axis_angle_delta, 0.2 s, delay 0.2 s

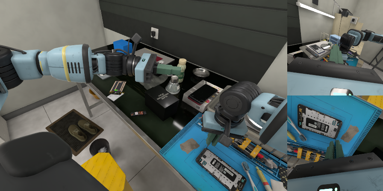R 542 -15 72, 0 1 -100, -31 95 1, 7. L 564 161 288, 34 -94 0, -94 -34 0, 0. Base. Camera 200 46 508, 63 41 -66, 55 -84 0

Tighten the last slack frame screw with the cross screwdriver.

right position: 0.0 0.2 -0.3; rotation: 0.00 0.01 -1.00 53.5; gripper: 0.5
left position: 0.0 0.0 0.0; gripper: 0.0
base: 0.0 0.0 0.0
